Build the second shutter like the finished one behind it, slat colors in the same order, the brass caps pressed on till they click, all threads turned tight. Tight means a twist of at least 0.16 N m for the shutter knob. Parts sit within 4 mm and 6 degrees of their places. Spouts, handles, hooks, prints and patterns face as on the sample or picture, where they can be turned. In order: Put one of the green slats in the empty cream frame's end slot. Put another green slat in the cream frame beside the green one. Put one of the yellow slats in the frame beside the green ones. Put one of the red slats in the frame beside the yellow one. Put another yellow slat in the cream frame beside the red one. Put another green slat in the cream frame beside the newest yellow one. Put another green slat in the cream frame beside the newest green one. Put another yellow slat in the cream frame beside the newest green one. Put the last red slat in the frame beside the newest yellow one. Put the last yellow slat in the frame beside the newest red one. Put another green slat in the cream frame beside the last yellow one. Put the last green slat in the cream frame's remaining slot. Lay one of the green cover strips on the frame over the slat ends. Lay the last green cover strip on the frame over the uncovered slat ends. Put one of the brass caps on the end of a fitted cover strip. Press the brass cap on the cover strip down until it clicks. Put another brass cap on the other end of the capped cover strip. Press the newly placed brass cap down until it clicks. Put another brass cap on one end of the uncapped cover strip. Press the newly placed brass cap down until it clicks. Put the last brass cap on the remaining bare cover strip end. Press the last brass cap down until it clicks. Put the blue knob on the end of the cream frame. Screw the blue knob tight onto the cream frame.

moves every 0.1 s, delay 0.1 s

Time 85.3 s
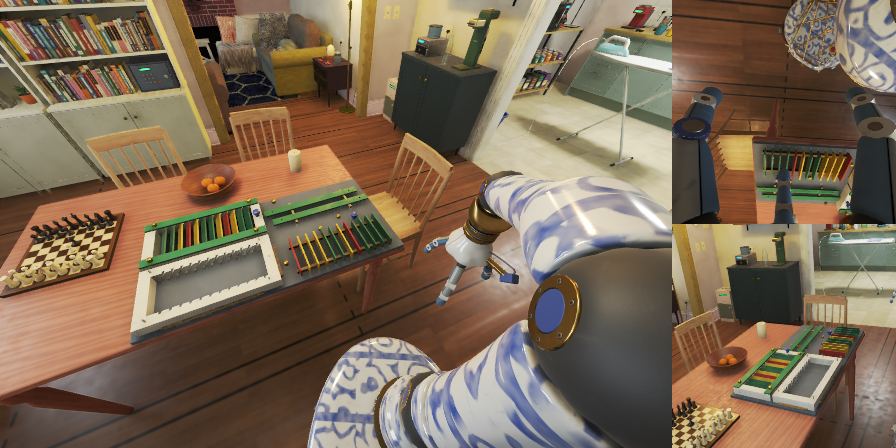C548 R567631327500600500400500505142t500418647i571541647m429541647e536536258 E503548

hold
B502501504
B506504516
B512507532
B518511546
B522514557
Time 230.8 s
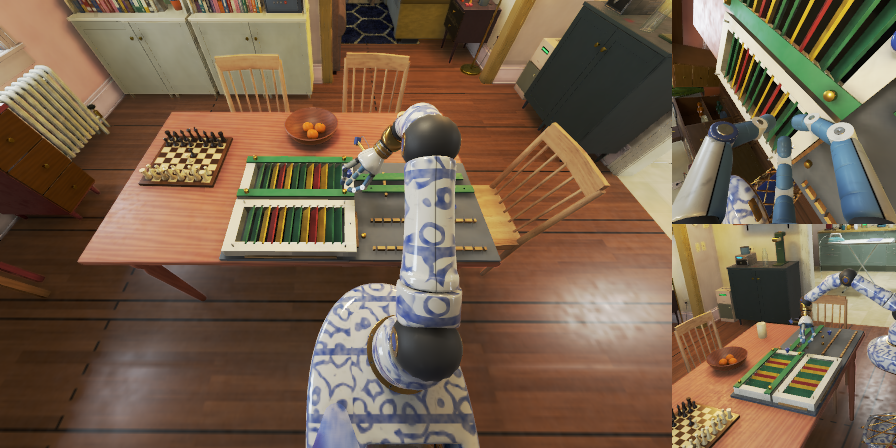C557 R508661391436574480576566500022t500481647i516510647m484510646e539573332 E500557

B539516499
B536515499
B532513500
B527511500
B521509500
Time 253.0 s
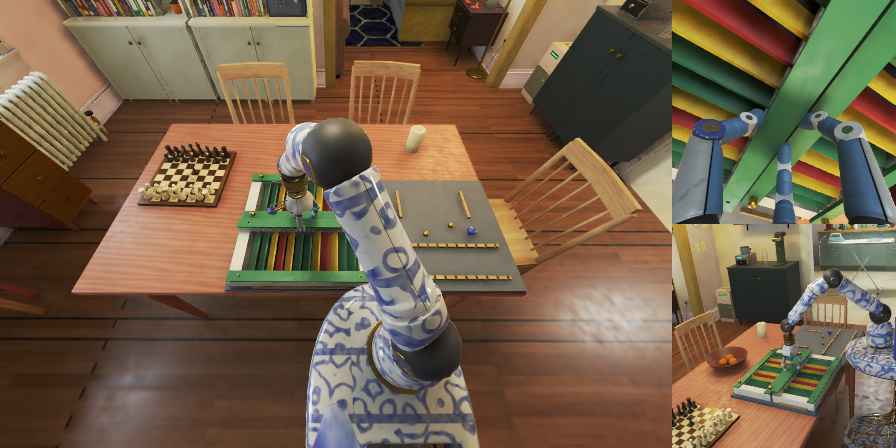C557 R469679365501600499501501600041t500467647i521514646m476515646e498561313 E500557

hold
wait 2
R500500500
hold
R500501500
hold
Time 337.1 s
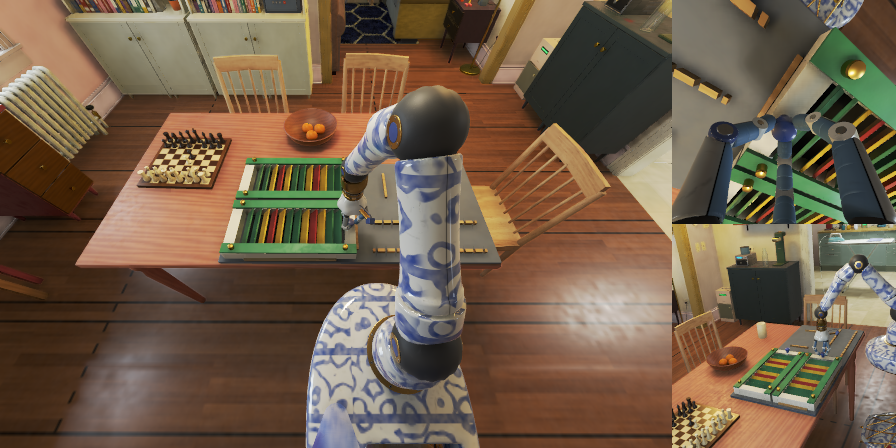C557 R510679364500600500400500503023t500481646i517510646m483511646e525552316 E500557

R500500500501553500500
R500500501500553500500
R500500501500553500500
R500500501501553500500
R500500500501553500500
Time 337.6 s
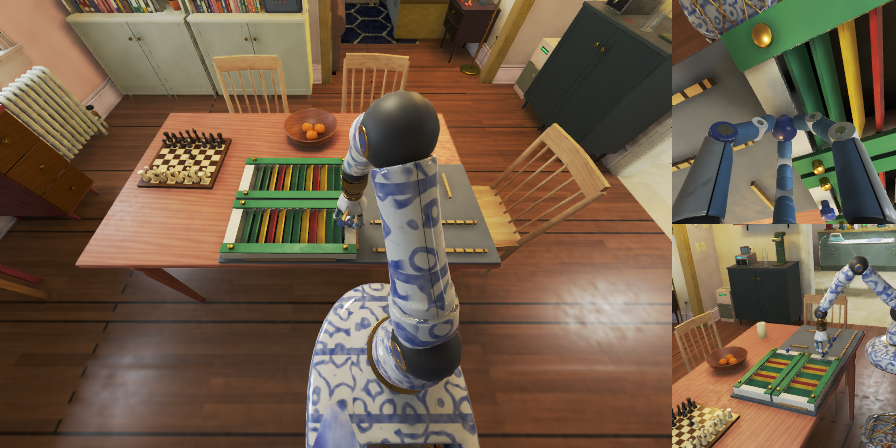C557 R510679364500600500448500586023t500481646i517509646m484511646e516553313 E500557

R500500500500553500500m520485486
R501500501500553500500
R501501500501553500500
R501501500501553500500
R501500500500553500500
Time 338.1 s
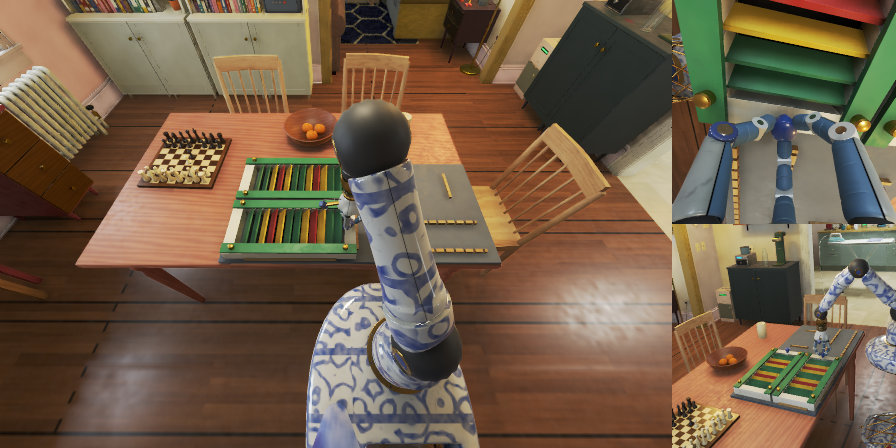C557 R510679364500600501544499590023t500481646i517510646m483510646e507554311 E500557

R501500500500553500500e479507495
R501500500500553499500
R501501500500553499500
R501500500501553500500
R501500499501553500500
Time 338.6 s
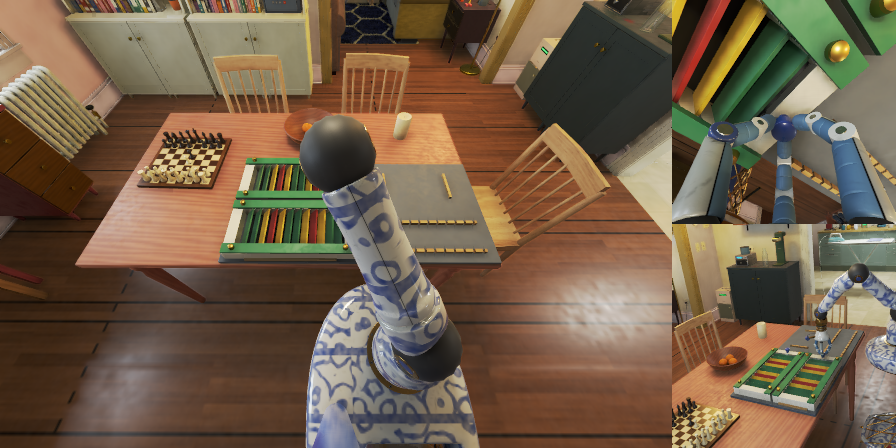C557 R510679364500600500599500511023t500481646i517510646m483510646e497558309 E500557

R501501499500553500500
R501501500500553499500
R501500500500553499500
R501500499500553500500
R501501499500553500500e481515496
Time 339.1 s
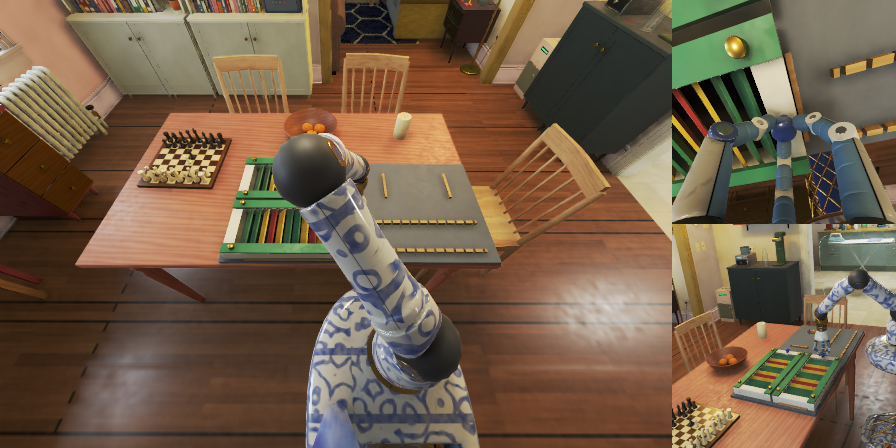C557 R510679364500600501564501423023t500481646i517510646m483510646e488563306 E500557

R500501499500551500500
R500500499500542500500
R500500500499530500500
R500500500499516500500
hold
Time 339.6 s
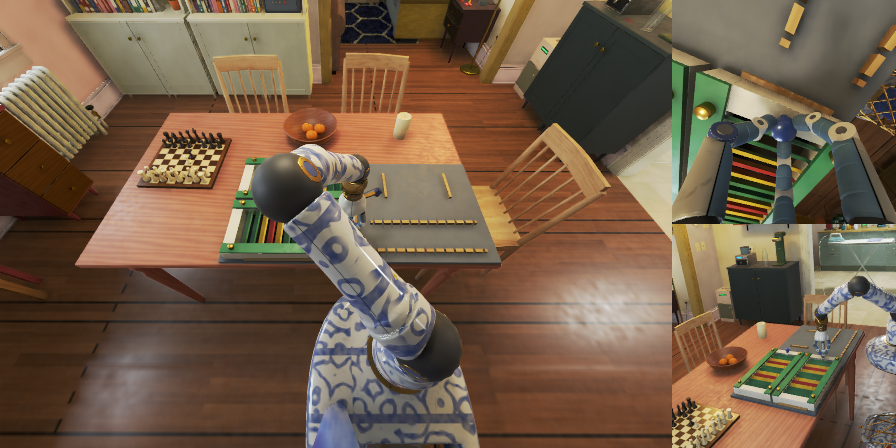C557 R509679364500600500486500401023t500481646i517510646m483510646e480568304 E500557

hold
Rt500515494i483490491m516488491
R500499499t500505498i494496497m506496497
Rt500499500i501500500m499500500
R500500500500498500500i501501500m499501500
R500500500500489500500t500499500i501501500m499501500
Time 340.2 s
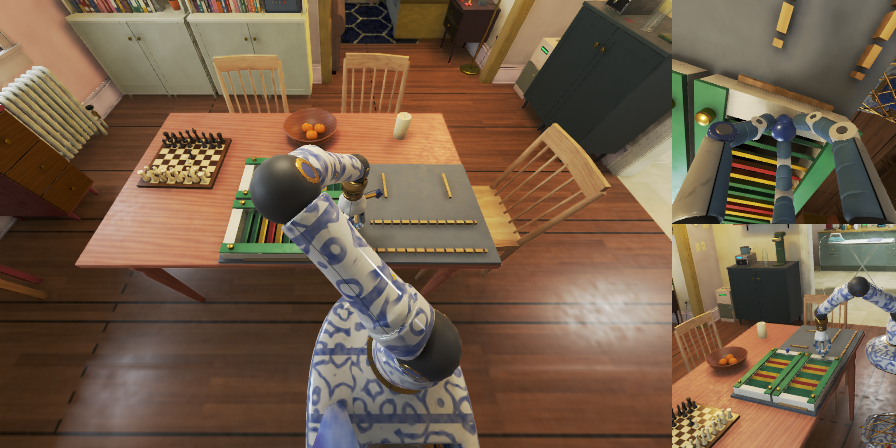C557 R510679364500600500482500402026t500479647i518510646m481511646e480569304 E500557

R500500500500477500500t500498500i501501500m499501500
R501500500500463500500t500494500i505502500m496503500
R500499500500452500500t500494499m495503500
R500499500500448500500i504502500m497502500e513490503
R500500500500447500500t500499500
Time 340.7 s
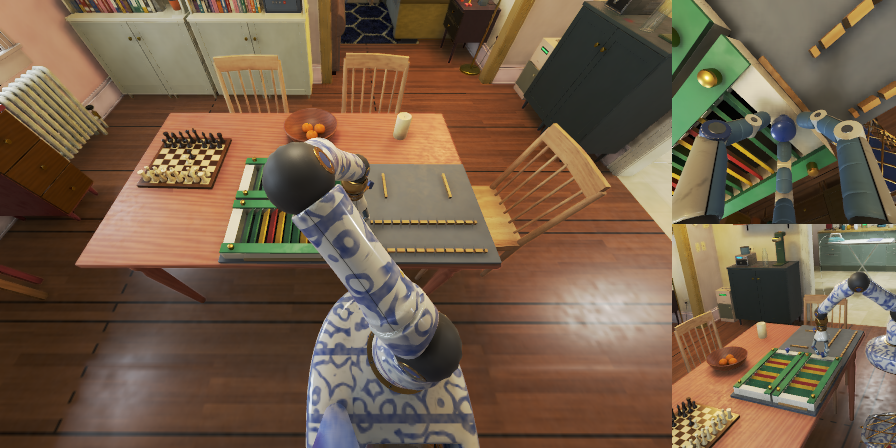C557 R509679364500600500542501409037t500473646i522513646m477514646e485565305 E500557

R500500500500447499500m499500500
R500499500500447500500
R500499500499447500500
R501500500500446500500
R500500500500447500500
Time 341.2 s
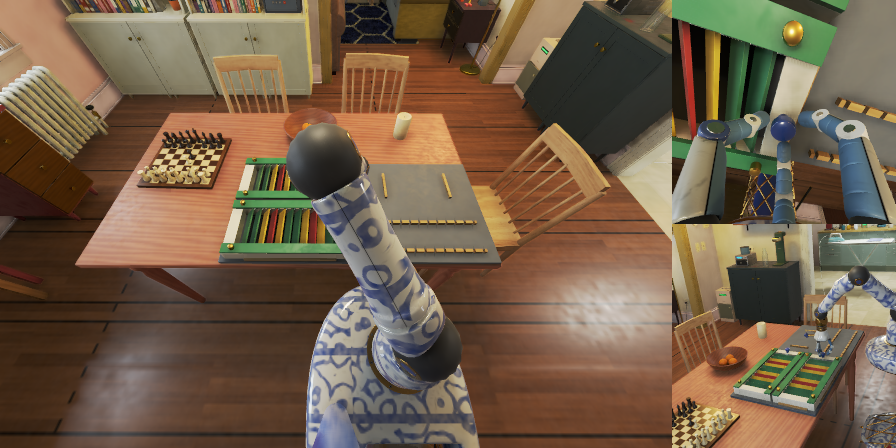C557 R510679364500600500599500487039t500473647i524514646m476514646e494559307 E500557

R500499500500447500500
R500500500499447500500
R500500500499447500500
R500500500500447500500
R500499500500447500500e514496503
